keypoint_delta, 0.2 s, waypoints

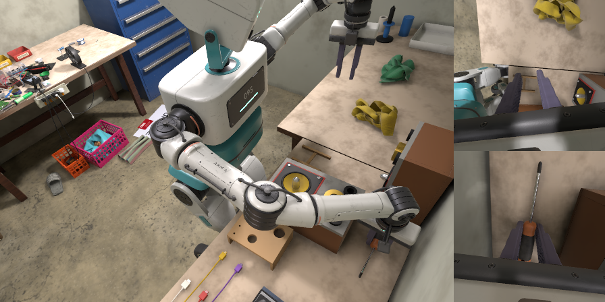R 334 834 379, 9 99 11, -77 0 64, 26. L 329 557 846, 0 100 0, 89 0 -45, 31. Base. Camera 853, -9 72 69, 99 12 0

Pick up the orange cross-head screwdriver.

R500492500488500509512500491 L499500500500500499501501500 B500500500
